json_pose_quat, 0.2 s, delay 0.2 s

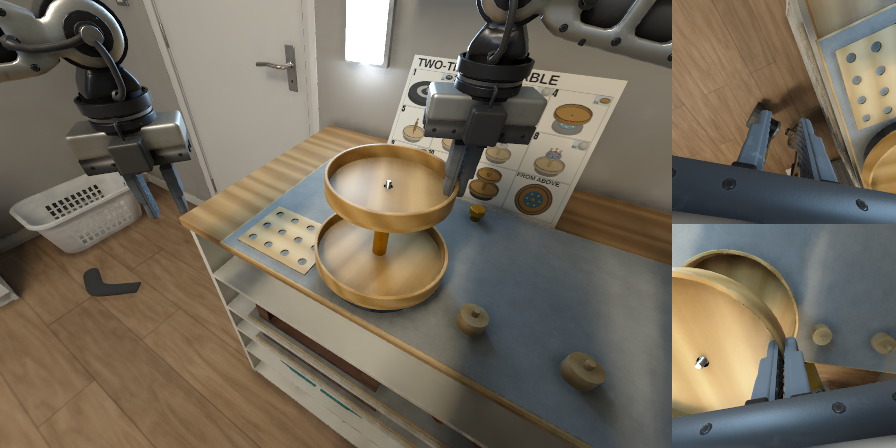R 441 -178 206, 0 0 -100, -23 -97 0, 4. L 460 220 171, 0 0 -100, 30 -95 0, 27. Base. Camera 124 -4 422, 75 -4 -66, -5 -100 0
{"right": {"position": [0.441, -0.178, 0.206], "rotation": [0.000, 0.993, -0.116, 0.000], "gripper": 0.004}, "left": {"position": [0.460, 0.220, 0.171], "rotation": [0.000, 0.988, 0.152, 0.000], "gripper": 0.027}, "base": [0.000, 0.000, 0.000]}

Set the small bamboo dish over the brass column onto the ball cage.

{"right": {"position": [0.441, -0.178, 0.202], "rotation": [-0.001, 0.993, -0.115, 0.000], "gripper": 0.000}, "left": {"rotation": [0.000, 0.989, 0.151, 0.001]}}
